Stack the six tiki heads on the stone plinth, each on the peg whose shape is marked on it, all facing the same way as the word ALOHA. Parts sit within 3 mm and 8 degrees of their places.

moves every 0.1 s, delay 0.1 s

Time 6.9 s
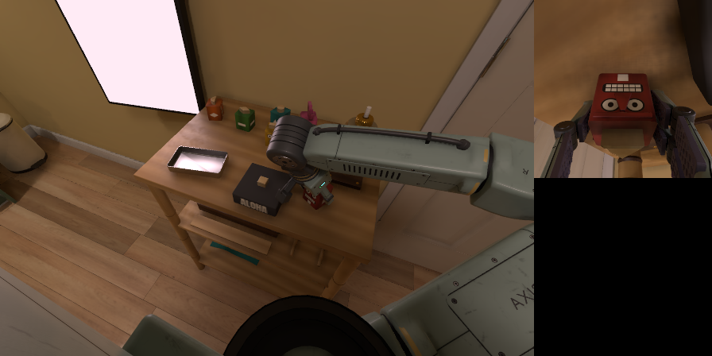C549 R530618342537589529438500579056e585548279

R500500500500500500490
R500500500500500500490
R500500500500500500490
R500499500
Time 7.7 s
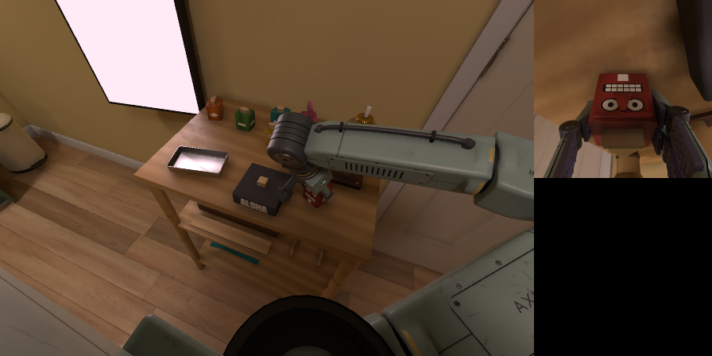C549 R530615342536589530436500577053e585548278

R487475501500485500500e501493491
R481477502500484500500e499496498
R476483504500484500500e497498506
R472488505500484500500e495499512
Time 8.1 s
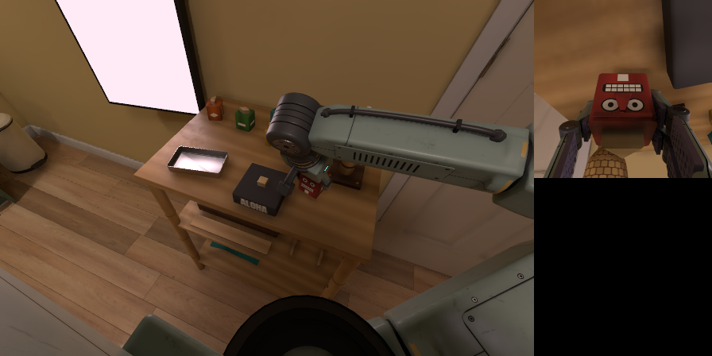C549 R525605342529588537422500562053e585545275

R472491505500485500500e494499514
R472492505500485500500
R478493504500490500500e497508517
R485493503500495501500e498514517
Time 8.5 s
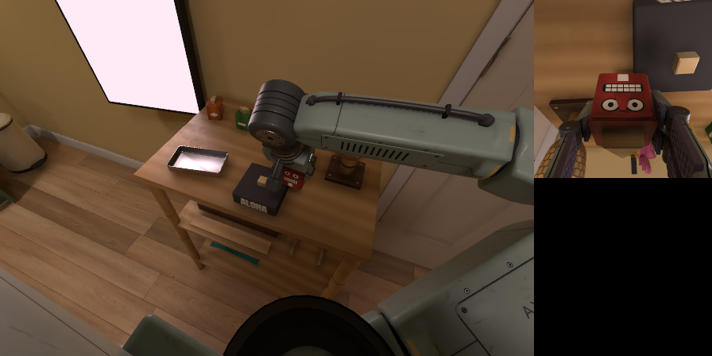C549 R513600344520589542409501542053e582544280

R492496502e499511512
Re499505505
hold
hold
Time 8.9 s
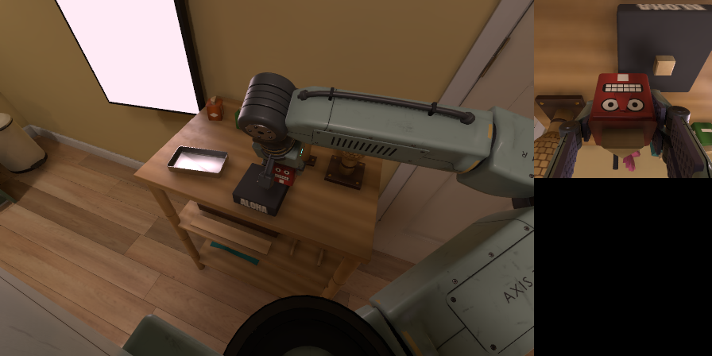C549 R509599345517589543408500538053e582548285

R492499501
R484500502
R477501503500500499500
R475502503
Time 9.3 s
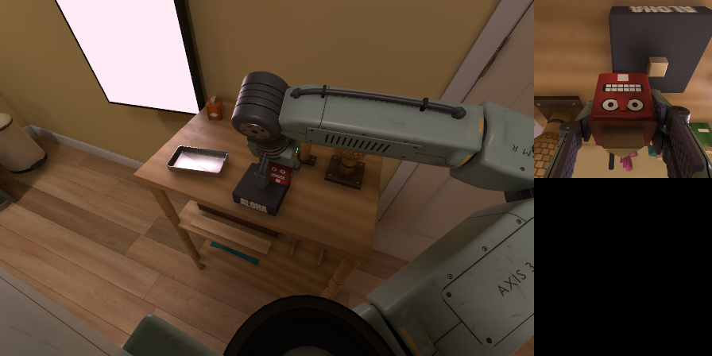C549 R505598346518589543408500538053e580547289

R478504503
R483506502
R490509501
R495510501
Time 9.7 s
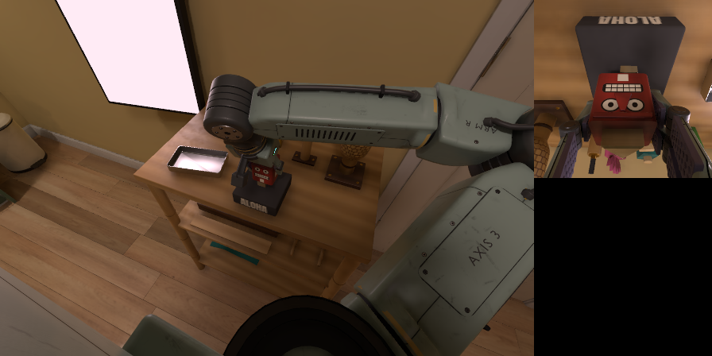C549 R496600347519589543408501539053e573545298

R499510500e499501502
R500510500e500501501
R500511499e500503501
R500513500
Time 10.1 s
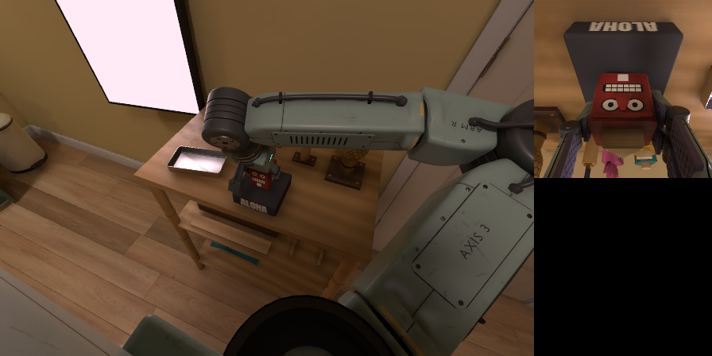C549 R495605347518589543408500538053e572546300

R500507501
R500502500
hold
hold
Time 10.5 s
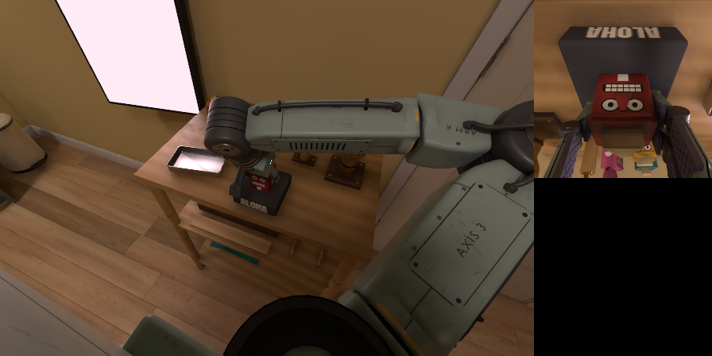C549 R495608347518588543408500538053e572547300

R500502500500500500513
hold
hold
R500499500
